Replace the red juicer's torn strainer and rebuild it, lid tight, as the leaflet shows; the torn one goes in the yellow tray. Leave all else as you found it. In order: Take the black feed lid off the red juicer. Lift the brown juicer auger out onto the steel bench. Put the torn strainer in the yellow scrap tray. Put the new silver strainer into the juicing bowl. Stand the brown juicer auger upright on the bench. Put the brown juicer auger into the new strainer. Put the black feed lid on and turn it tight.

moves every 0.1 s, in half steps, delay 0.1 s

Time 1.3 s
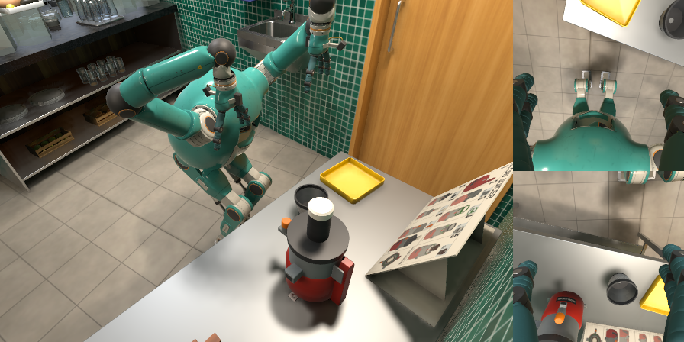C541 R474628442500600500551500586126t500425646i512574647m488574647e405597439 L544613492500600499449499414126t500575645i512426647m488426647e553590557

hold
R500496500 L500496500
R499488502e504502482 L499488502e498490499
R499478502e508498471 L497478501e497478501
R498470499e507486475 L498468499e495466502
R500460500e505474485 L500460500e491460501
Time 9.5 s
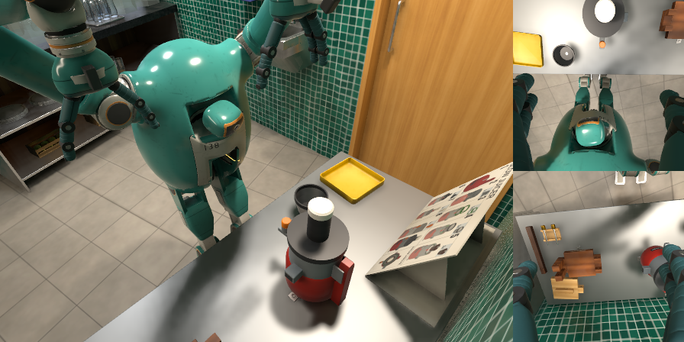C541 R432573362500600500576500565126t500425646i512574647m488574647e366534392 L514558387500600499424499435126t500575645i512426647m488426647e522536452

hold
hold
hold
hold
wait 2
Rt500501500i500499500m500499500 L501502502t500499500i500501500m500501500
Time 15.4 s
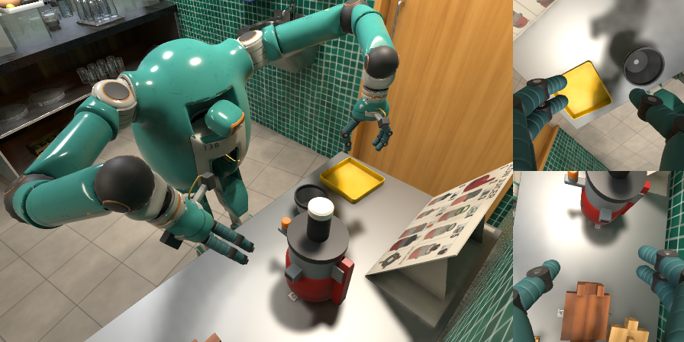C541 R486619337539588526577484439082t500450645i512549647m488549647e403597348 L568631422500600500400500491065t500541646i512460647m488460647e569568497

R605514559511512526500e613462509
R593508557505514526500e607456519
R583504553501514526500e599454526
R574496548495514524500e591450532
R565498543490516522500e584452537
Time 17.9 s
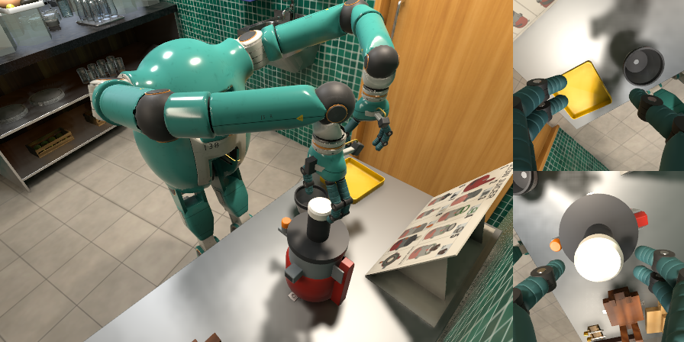C541 R529628365500600500548500413071t500456645i512544647m488544647e454574369 L568631422500600500400500491065t500541646i512460647m488460647e569568497

R500564500t500505500i500495500m500495500
R500542500i500495500m500495500e500514496
R500522500t500505500i500495500m500495500
R500506500t500505500i500495500m500495500
Rt500505500i500495500m500495500
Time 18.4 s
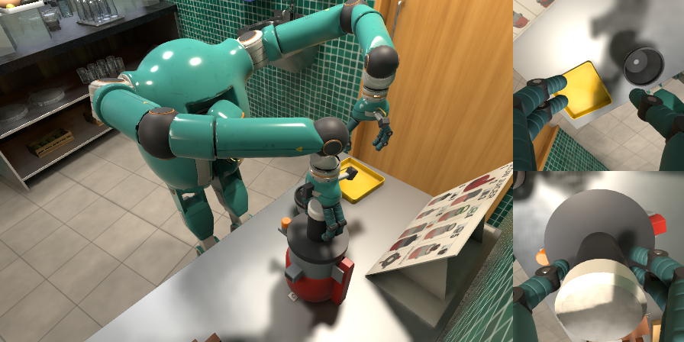C541 R529640365500600500548500412059t500462645i512537647m488537647e454579367 L568631422500600500400500491065t500541646i512460647m488460647e570568497

Rt500505500i500495500m500495500
Rt500505500i500495500m500495500
Rt500505500i500494500m500494500
Rt500505500i500494500m500499500
Rt500506499i500495499m500495499
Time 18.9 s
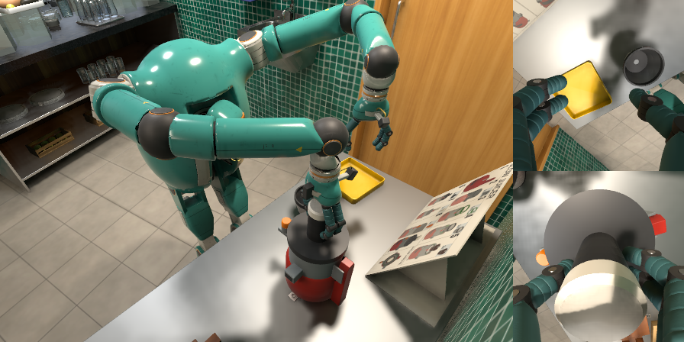C541 R529640365500600500548500412045t500469645i512531647m488531647e454579367 L568631422500600500400500491065t500541646i512460647m488460647e570568497

Rt500519494i500485496m500485496
Rt500531488i500476492m500475492
Rt500533486i500473491m500473491
Rt500534486i500472491m500472491
R500498500500498500500t500533486
R500498500500490500500
R500498500500482500500
R500498500500470500500
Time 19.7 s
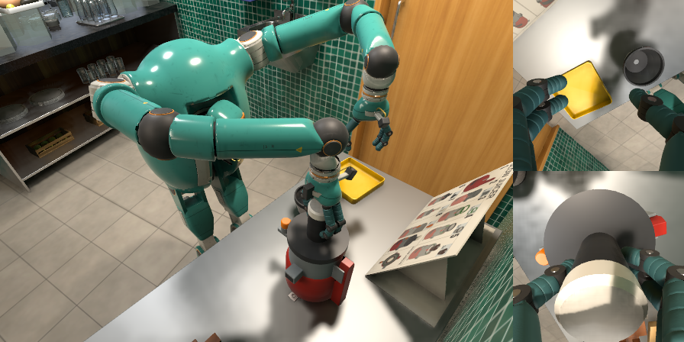C541 R529640364500600500554500416043t500470645i512530647m488530646e454579367 L568631422500600500400500491065t500541646i512460647m488460647e570568497

R501498502500458500500
R499498503500444500500
R499498503500430500500
R499498503500416500500e497500499
R499498503500404500500
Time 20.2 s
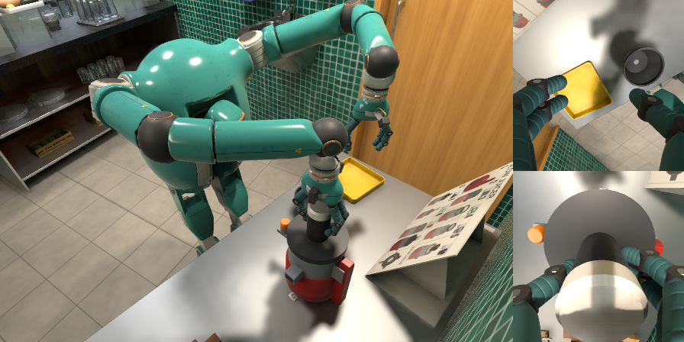C541 R528640364500600500590500456043t500471645i512530647m488530646e453580366 L568631422500600500400500491065t500541646i512460647m488460647e570568497

R499498503500400500500
R499496503500402500500
R498498501500402500500e497500497
R498498501500400500500
R498496501500400500500
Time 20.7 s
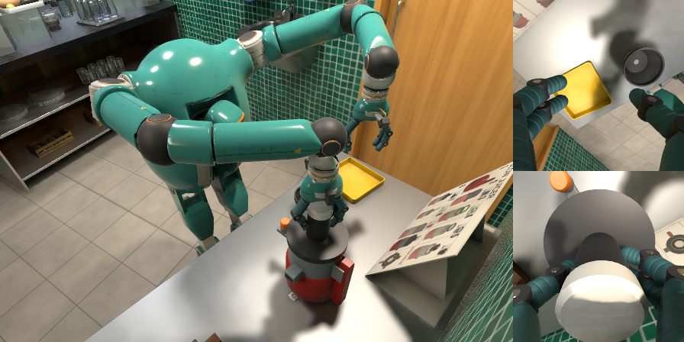C541 R528640364500600500589500545043t500471645i512530647m488530646e453581366 L568631422500600500400500491065t500541646i512460647m488460647e570568497

R497496499500402500500
R497498499497400499500e497500499
R497498499497402499500
R497496499500402500500
R497498497500400500500
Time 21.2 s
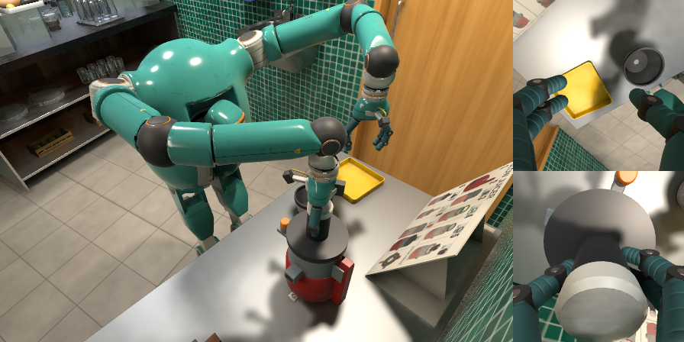C541 R528639364500600500518500598043t500470645i512530647m488530646e453583366 L568631422500600500400500491065t500541646i512460647m488460647e569568497

R498498496498400501500e501498502
R498498496498406501500
R498498496498416501500
R498498496498428501500
R498498496498446501500
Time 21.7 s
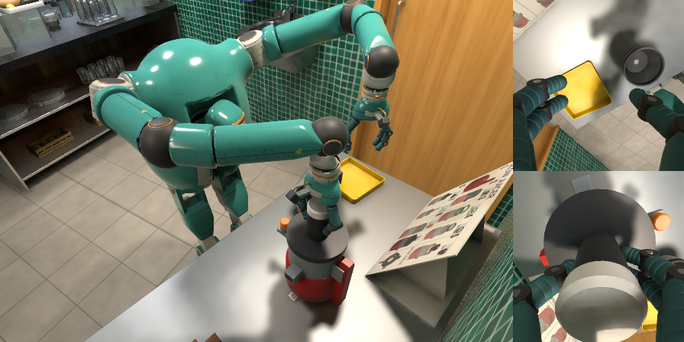C541 R529639364500600500440500580043t500471645i512530647m488530646e453583366 L568631422500600500400500491065t500541646i512460647m488460647e569568497

R498498496500464500500
R498496496500482500500
R498494496
R499484498
R500478500
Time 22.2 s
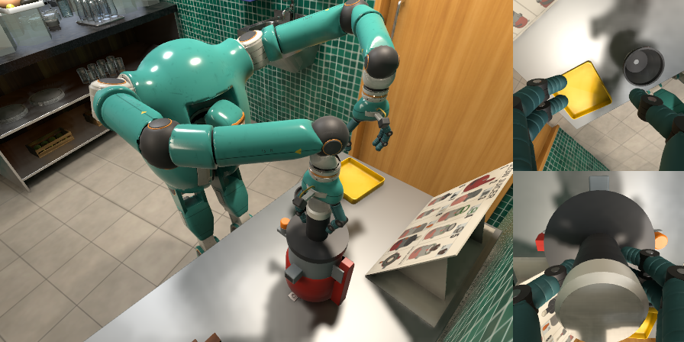C541 R528637363500600500427500568043t500471645i512530647m488530646e453583366 L568631422500600500400500491065t500541646i512460647m488460647e569568497

R501482502
hold
hold
R500498500
R500496500 L499500498t500496500i500504500m500504500
R500484500 L491500489t500488500i500512500m500512500
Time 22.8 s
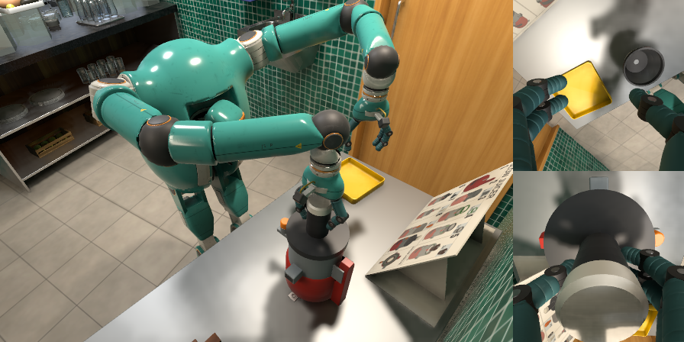C541 R528635363500600500427500569043t500471645i512530647m488530646e454582366 L568631422500600500400500491064t500541646i512460647m488460647e569568497

R497470499 L482504475t500488500i500512500m500512500
R486450493e487468495 L468506453t500499500i500501500m500501500
R469440485e472462486 L456508436t500490498i500507499m500507499
R445452474e447472469 L446510423t500496500i500504500m500504500
R424472466e426484456 L444510418t500490498i500508499m500508499
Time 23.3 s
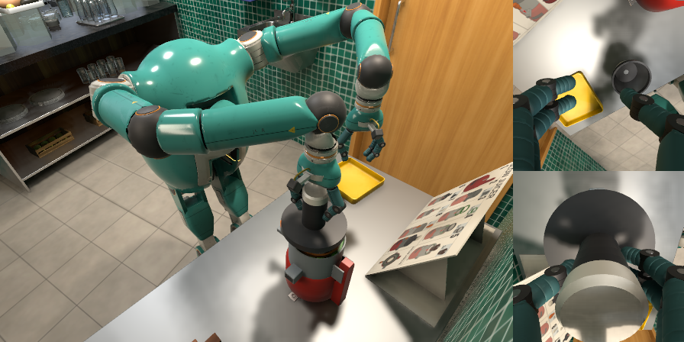C541 R522623360500600500427500569043t500471645i512530647m488530646e447575363 L559633409500600500400500491038t500527645i512472646m488472646e567568482

R412490458e414494453 L442514414t500480494i500517496m500517496
R410494459e412498458 L443512416t500502500i500501500m500501500
R411496461e410498465 L443510416t500507502i500496501m500496501
R411496461e414498473 L444512418
R410496459e413498477 L441512417
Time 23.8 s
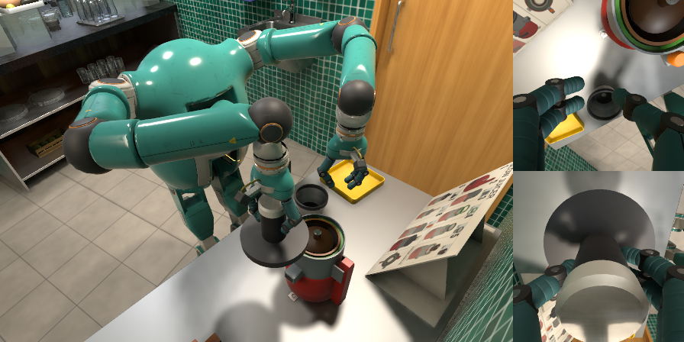C541 R500622350500600500427500569043t500471645i512530647m488530646e428574354 L545636388499600500400500491032t500525645i512476646m488476646e559571463

R412496460e417498484 L444510418
R410498459e416500489 L446512421499502498500
R412494460e417498495 L451508430
R418496464e426498500 L464508448
R426496467e434498503 L476506465
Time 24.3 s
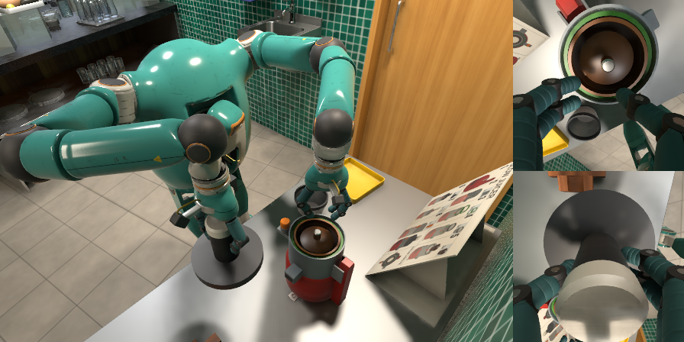C541 R474621338500600500427500569043t500471645i512530647m488530646e400574350 L530639366500600501400500491036t500527645i512474646m488474646e538577440

R447496475 L491502484
R467498484 L498502496
R484498494
R495498498
hold
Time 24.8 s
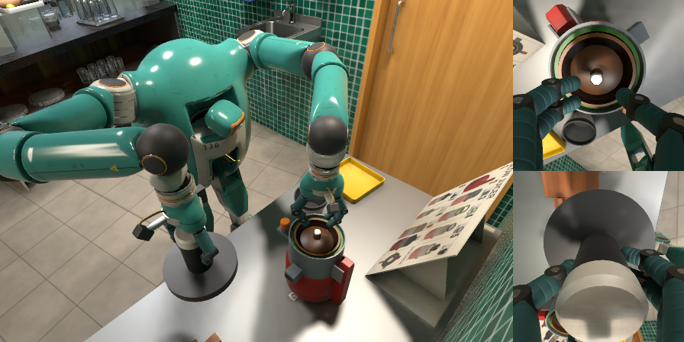C541 R466621334500600500427500569043t500471645i512530647m488530646e393574350 L529639364500600500400500491036t500527645i512474646m488474646e536578438

hold
L501510497500498500500t500496500i500504500m500504500
L503522497500496500500
L503540497t500495500i500505500m500505500
L503546497500498500500t500496500i500504500m500504500
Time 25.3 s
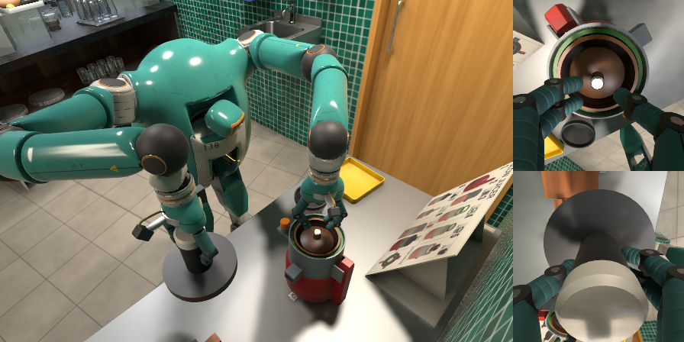C541 R466621334500600500427500569043t500471645i512530647m488530646e393574350 L529644363500600500401500490029t500523645i512477646m488477646e536580437

L502542499t500496500i500504500m500504500
L500530500t500496500i500504500m500504500
Lt500496500i500504500m500504500
L500504500t500496500i500504500m500504500
Lt500496500i500504500m500504500
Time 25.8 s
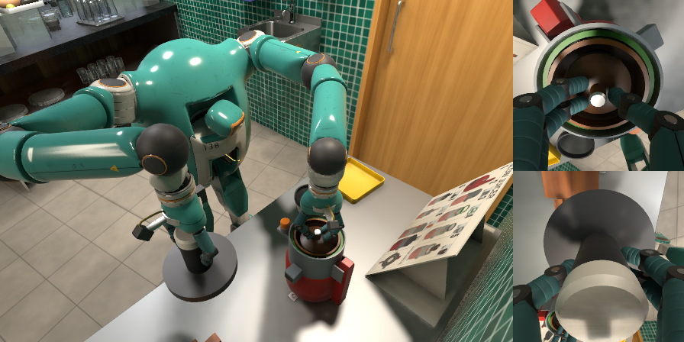C541 R466621334500600500427500569043t500471645i512530647m488530646e393574350 L529651363500600500401500489017t500517645i512483646m488483646e536584437

Lt500496500i500504500m500504500
Lt500501500i500504500m500504500
Li500504500m500505500
Li500505500m500499500
Li500505500m500499500
Li500505500
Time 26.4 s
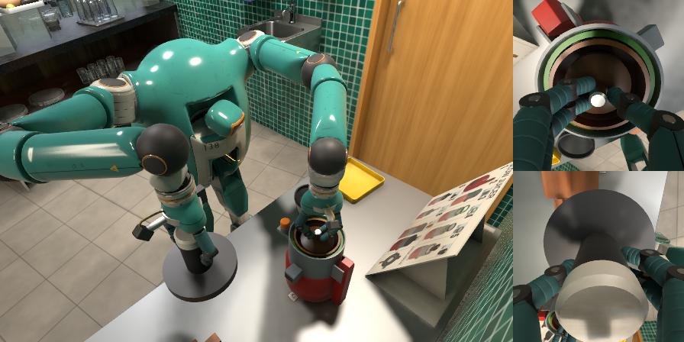C541 R466621334500600500427500569043t500471645i512530647m488530646e393574350 L529651363500600500401500489013t500518645i512490647m488486647e536584437

Lt500498499i500501499m500502499
Lt500495498i500502498m500505498
Li500502498
Lt500494499i500504499m500505499
Lt500494498i500504499m500505499
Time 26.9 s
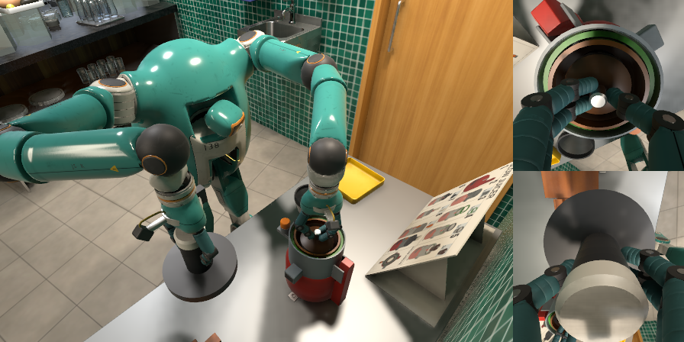C541 R466621334500600500427500569043t500471645i512530647m488530646e393574350 L529651363500600500401500489009t500516645i512492646m488488646e536584437

Lt500493498m500506499
Li500504498m500506498
hold
Lm500506498
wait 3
L500498500
L500494500
L500488500
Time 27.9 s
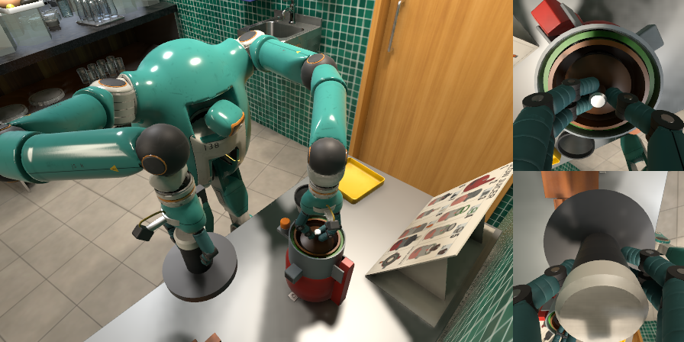C541 R466621334500600500427500569043t500471645i512530647m488530646e393574350 L529651363500600500401500489008t500515645i512492646m488488647e536584437

L500478500
L498464501
L500440500
L503418503t500492497m500508497
L521414517t500491497i500504499m500509497
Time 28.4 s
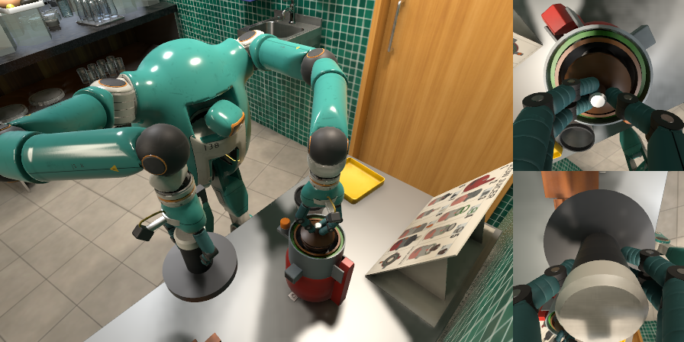C541 R466621334500600500427500569043t500471645i512530647m488530646e393574350 L529640363500600500401500489008t500515645i512492646m488488647e535577438

L540426535t500490496i500505498m500510496
L560456552
L574484564i500506498
L580506567
L574520564
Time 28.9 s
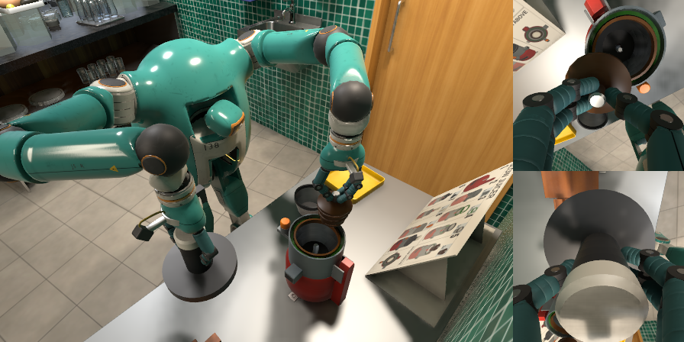C541 R466621334500600500427500569043t500471645i512530647m488530646e393574350 L544628375500600500401500489007t500515645i512493646m488488647e550571452

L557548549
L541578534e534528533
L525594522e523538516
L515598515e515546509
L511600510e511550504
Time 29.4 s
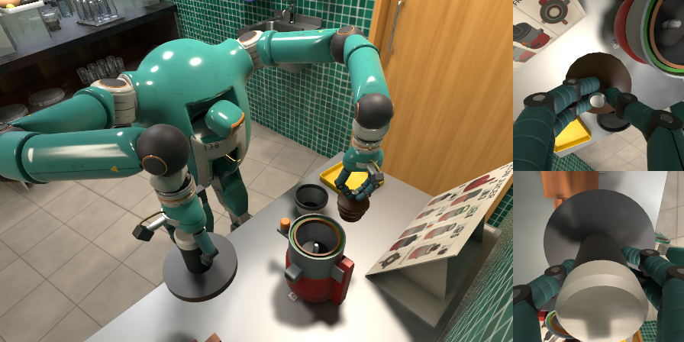C541 R466621334500600500427500569043t500471645i512530647m488530646e393574350 L556646386500600500401500489007t500515645i512493646m488488647e559579460

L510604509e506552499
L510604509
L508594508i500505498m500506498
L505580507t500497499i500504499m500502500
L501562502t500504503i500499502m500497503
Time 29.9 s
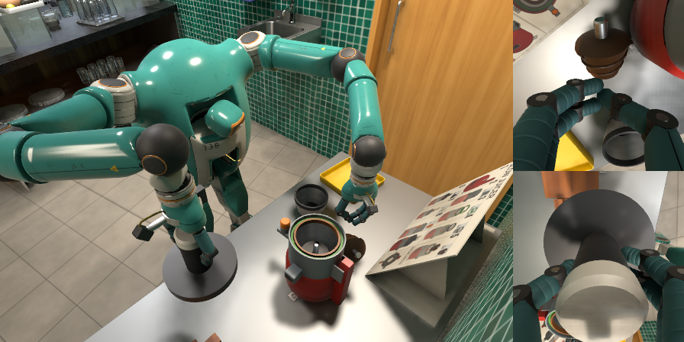C541 R466621334500600500427500569043t500471645i512530647m488530646e393574350 L558673388500600501401500489000t500507642i512497644m488496644e559593459

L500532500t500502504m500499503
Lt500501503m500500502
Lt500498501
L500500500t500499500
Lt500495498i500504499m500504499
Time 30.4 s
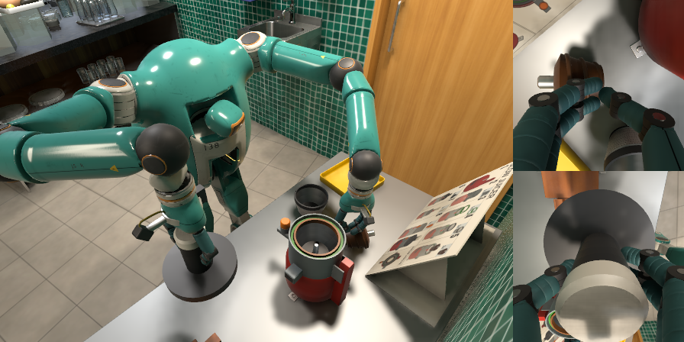C541 R466621334500600500427500569043t500471645i512530647m488530646e393574350 L559679388500600500401500489000t500509645i512496646m488495646e559596458

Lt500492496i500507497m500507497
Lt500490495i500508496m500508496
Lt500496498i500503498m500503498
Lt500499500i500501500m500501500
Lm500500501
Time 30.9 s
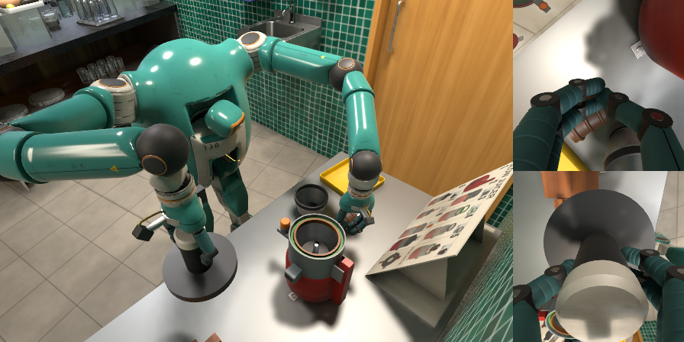C541 R466621334500600500427500569043t500471645i512530647m488530646e393574350 L559679388500600500401500489000t500506644i512498645m488498645e559596458

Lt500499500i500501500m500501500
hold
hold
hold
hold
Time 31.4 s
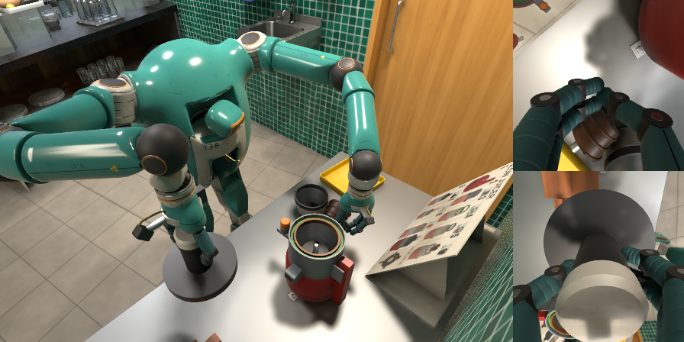C541 R466621334500600500427500569043t500471645i512530647m488530646e393574350 L559679388500600500401500489000t500507645i512497646m488497646e559596458

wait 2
Lt500502500i500497500m500497500
Lt500512501i500486501m500486501
Lt500521501i500482501m500481501
Lt500521500i500477500m500477500
Li500483500
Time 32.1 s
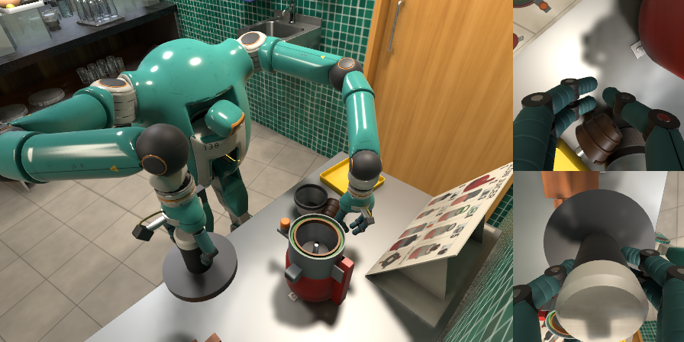C541 R466621334500600500427500569043t500471645i512530647m488530646e393574350 L559679388500600500401500489013t500517646i512487647m488487647e559596458

hold
hold
hold
L500488500
L500472500
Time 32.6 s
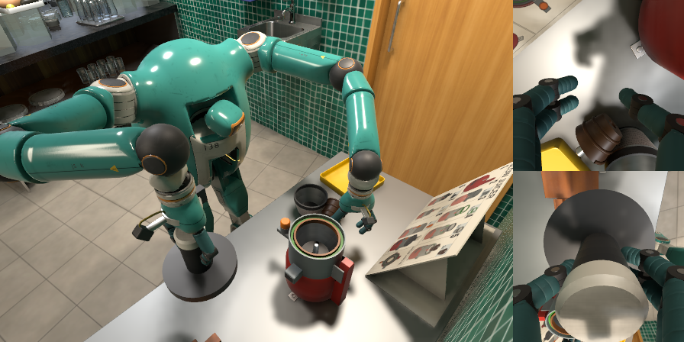C541 R466621334500600500427500569043t500471645i512530647m488530646e393574350 L559678388500600500401500489043t500530645i512471647m488471646e559595458

L497444499
L494422496
L493404494
L490398491
L474402481
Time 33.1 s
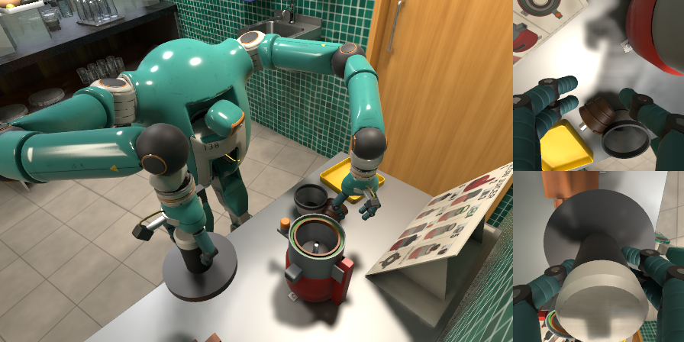C541 R466621334500600500427500569043t500471645i512530647m488530646e393574350 L557657387500600500401500489043t500531645i512471647m488471646e560584460

L457418467
L437448451
L423478440
L416498434
Ri500472490m500473492 L415502432
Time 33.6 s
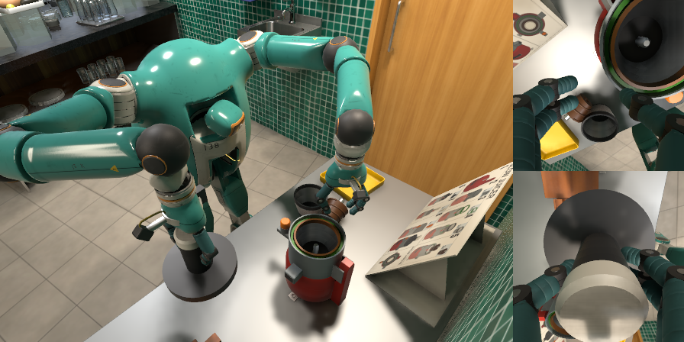C541 R466621334500600500427500569043t500471645i512530647m488530646e393574350 L540645373500600501401500489043t500530645i512470647m488471646e548580447

L428514442
L443532455
L467544475
L487542490
L499526498
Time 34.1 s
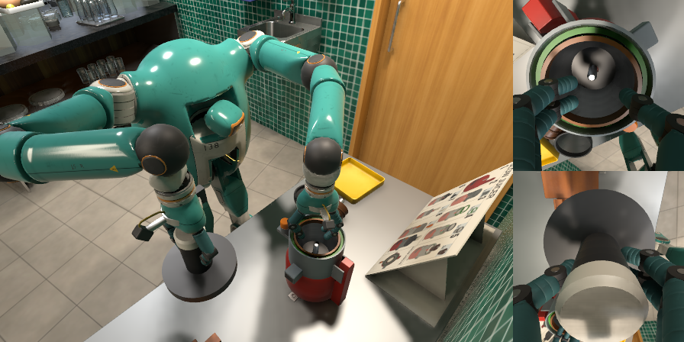C541 R465621334500600500427500569043t500471645i512530646m488530646e393574350 L527653363500600501401500489043t500531645i512470647m488471646e536586436

hold
hold
hold
Lt500502500i500498500m500498500
Lt500510500i500490500m500489500
Lt500518500i500482500m500481500
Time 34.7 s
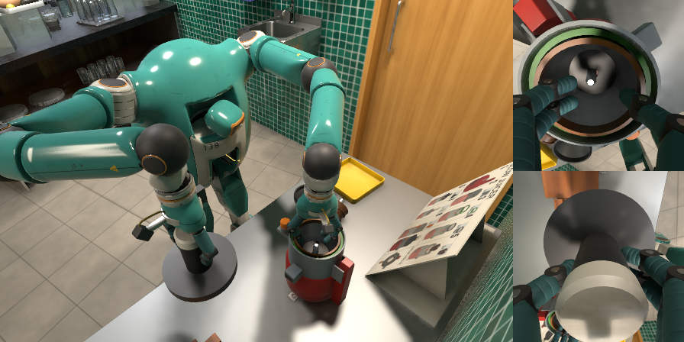C541 R466621334500600500427500569043t500471645i512530646m488530646e393574350 L527654363500600500401500489048t500533645i512468647m488468646e536586437

L500502500t500528500i500476500m500475500
L498500501t500529499i500479499m500479500
Lt500533498i500478499m500479499
Lt500536496i500476498m500477498
Lt500540494i500474497m500474497
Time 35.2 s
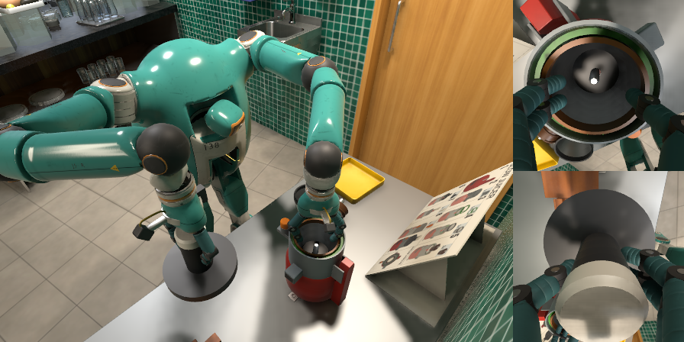C541 R466621334500600500427500569043t500471645i512530646m488530646e393574350 L528653363501600500401501489063t500538646i512458648m488458648e536586437

Lt500542493i500472496m500472496
Lt500544491i500470494m500470495
Lt500546490i500467493m500468494
Lt500548489i500465492m500466493
Li500464491m500465491
